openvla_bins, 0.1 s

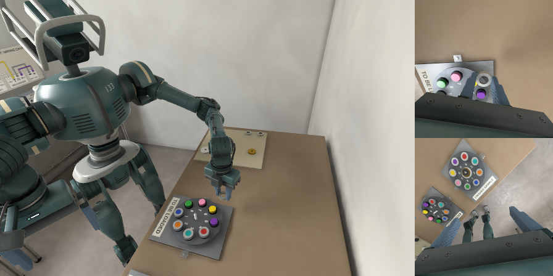R -283 203 417, 9 82 57, -78 41 -47, 110. L 56 197 748, 8 82 57, 82 27 -51, 32. Base. Camera 1542, -9 -82 -56

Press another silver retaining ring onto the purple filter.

128 128 128 128 128 128 255 121 138 119 128 128 128 51 128 128 128
